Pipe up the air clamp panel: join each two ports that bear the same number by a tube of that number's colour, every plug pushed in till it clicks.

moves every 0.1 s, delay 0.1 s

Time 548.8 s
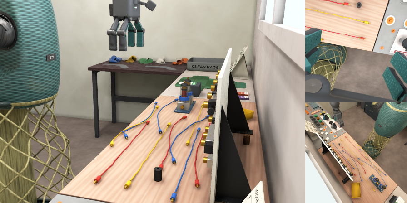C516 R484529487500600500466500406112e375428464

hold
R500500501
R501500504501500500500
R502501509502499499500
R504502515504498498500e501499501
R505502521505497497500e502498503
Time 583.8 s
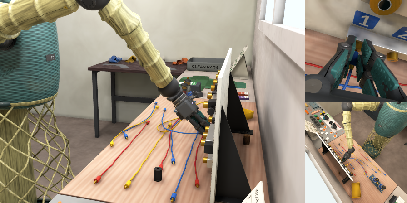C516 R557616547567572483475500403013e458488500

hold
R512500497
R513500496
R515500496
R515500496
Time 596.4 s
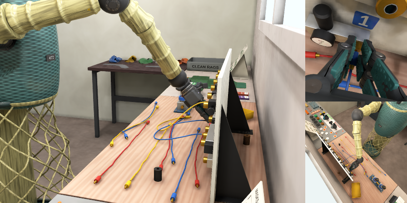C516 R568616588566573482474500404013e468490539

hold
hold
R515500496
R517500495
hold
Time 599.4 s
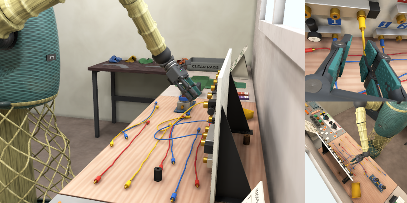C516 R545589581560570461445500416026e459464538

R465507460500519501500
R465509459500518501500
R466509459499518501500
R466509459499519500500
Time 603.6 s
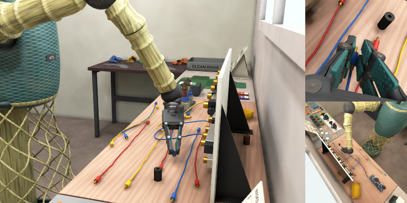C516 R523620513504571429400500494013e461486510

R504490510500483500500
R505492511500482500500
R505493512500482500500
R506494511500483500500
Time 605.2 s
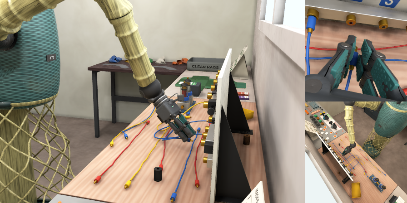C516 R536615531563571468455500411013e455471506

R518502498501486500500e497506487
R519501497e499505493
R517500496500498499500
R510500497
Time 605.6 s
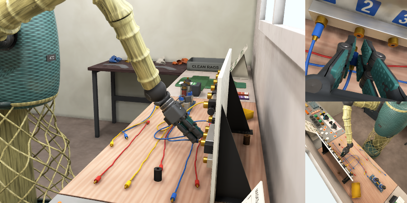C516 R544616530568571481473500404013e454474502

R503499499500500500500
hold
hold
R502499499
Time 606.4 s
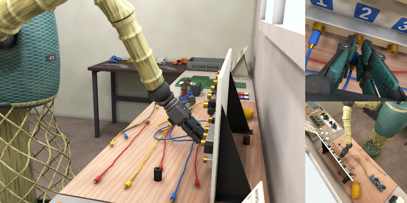C516 R548616529568571481473500404013e454475502

R506499498
R506500499
R506500499
R507499498
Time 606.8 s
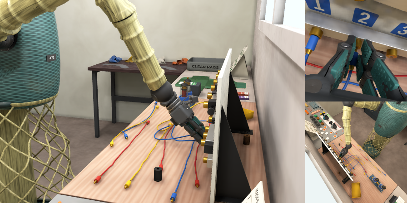C516 R551616528568571481473500404013e455475503

R509499497
R511499497499500498500
R512499496
R514499496
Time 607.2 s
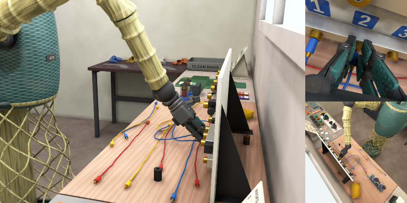C516 R552616528567572482473500404013e455475505

R516499495
hold
R515500495
hold
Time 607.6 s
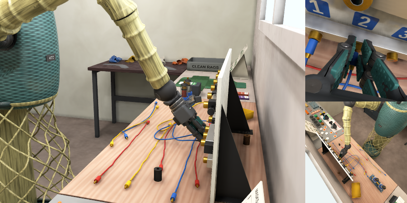C516 R553616528566573482473500404013e456474507

R514500495499500496500
hold
hold
R516500495
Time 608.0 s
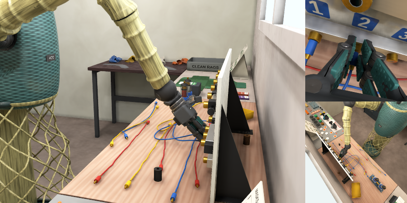C516 R553616528566573482474500404013e456474506

R517500495
R517500495
hold
hold
R510500497
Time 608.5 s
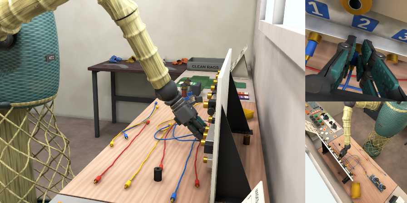C516 R553616528566573482474500404013e456474507

R505500498
R501500500
R498500501
hold
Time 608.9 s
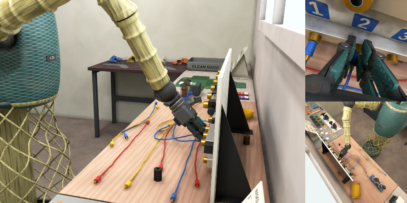C516 R553616528568571481474500404013e456475505

R498499501
hold
hold
R500499500
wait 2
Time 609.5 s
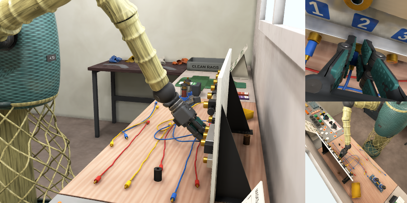C516 R553616528569570481474500404013e456476504

hold
R499499500500500500513
hold
hold
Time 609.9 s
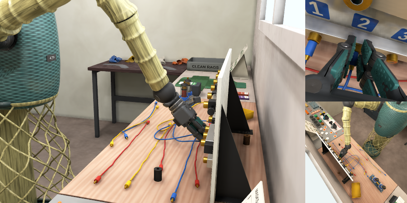C516 R553616528568571481474500404019e456476504

hold
R496497502
R487488504
R480480505500502500500
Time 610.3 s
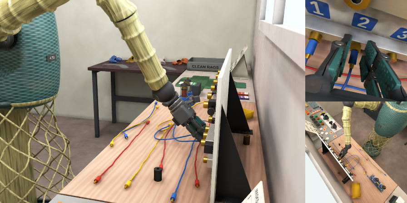C516 R552615528568571481474500404026e455475504

R477479505500507500500
R479484503500512500500
R482492498500516501500
R484499493500519501500e503495516
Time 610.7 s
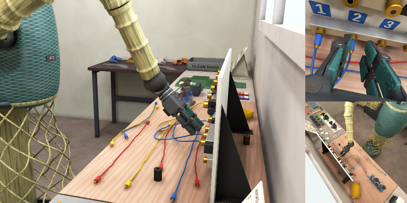C516 R542607529566570473462500408026e452465507

R485501491499519500500
R485502490499519500500
R485502491500520500500
R485502491500520501500
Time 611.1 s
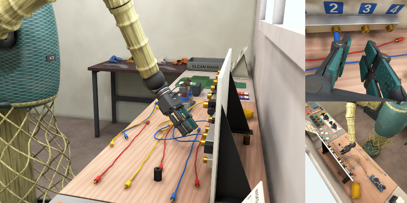C516 R535607525555570455437500422026e453464513

R485502491500519501500
R486502491500519500500
R486503491499519500500
R486503491499519501500
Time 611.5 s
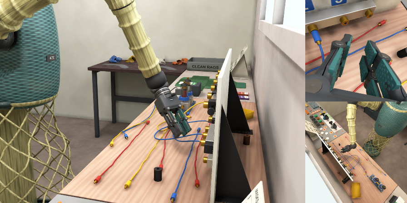C516 R529608521540571442417500444026e455465516

R486503491500519500500
R486502490500519500500
R486502490500519500500
R486503491500519500500
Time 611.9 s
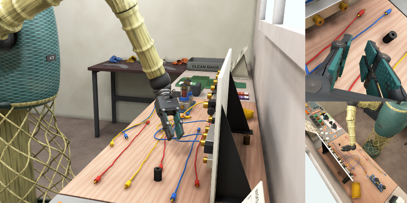C516 R523609517521571433405500470026e456468516

R486503490500519501500
R486504490500519501500
R487504489500518500500
R488506488500516500500
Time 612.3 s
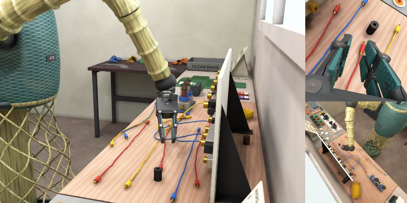C516 R516611513501571429400500499026e457472514

R490509486499511500500
R492509488499506500500
R496504494
hold
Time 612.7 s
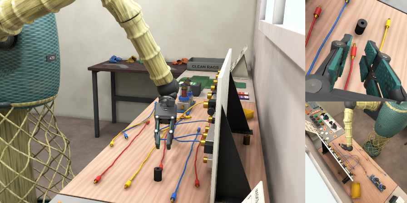C516 R513614507491570430401500513026e458476511

hold
R500500500
R500504496501499500500
R498513487501497500500
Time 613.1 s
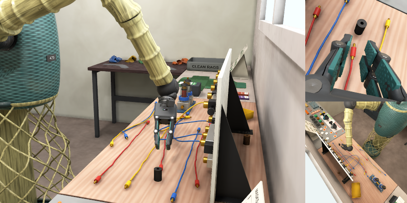C516 R512614507491570430401500513026e458476510

R496522481500495500500
R496528482500494500500
R498526487500495500500
R499520495
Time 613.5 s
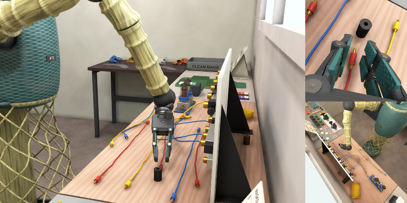C516 R511624500496571430400500506026e459481507

R499513499
hold
R500502500501500500490
R500502500501500500474
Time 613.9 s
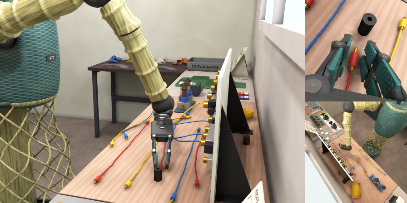C516 R511628499497571429400500505026e460485507

hold
hold
hold
hold
R500489500
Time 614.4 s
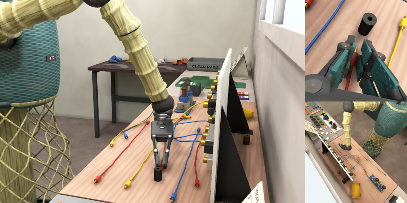C516 R511629499497571430400500504013e460485506

R500475501500499500500
R499464510500494500500
R496461521500489500500
R496465529499485500500
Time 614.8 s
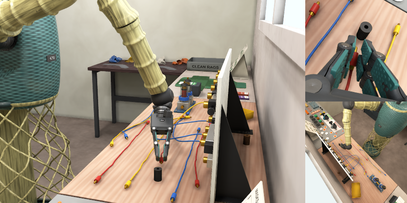C516 R511619501500571430400500500013e457477506

R497471533499482500500
R499475534500482500500
R500475535501482501500
R503476535500481501500
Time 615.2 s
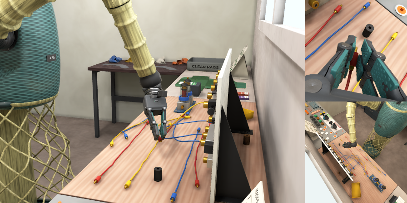C516 R510606514518571432403500475013e452462513

R505476535500481500500
R508476535500482500500
R509477534500482500500
R511478534500481500500
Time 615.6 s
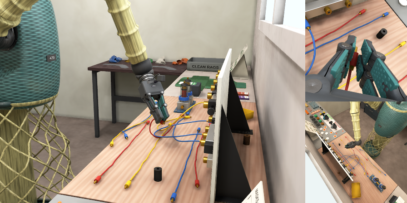C516 R512595530536571440414499448013e448451519

R514479534501481500500
R519480533501481500500
R524483529500481500500
R531490522500481499500
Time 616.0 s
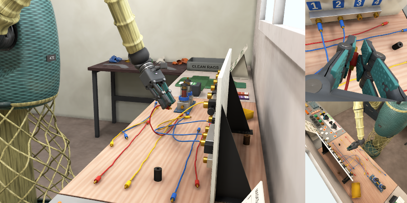C516 R518585545552571453433499426013e444444523

R538497514501481499500
R541505504501481500500
R541511498501482500500
R540514493500484499500e511523480
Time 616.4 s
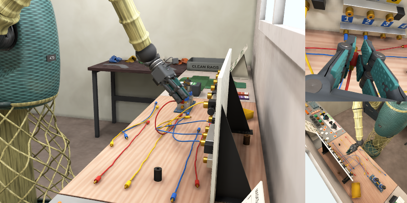C516 R531583552562571467453500412013e444446521

R537515491500488499500e511524482
R529511491501493500500e508518490
R521505492e505510496
R511500495
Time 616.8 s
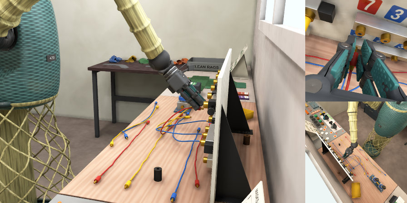C516 R549589549568571482474500403013e449455516

hold
hold
R501500500
R503500499499500499500
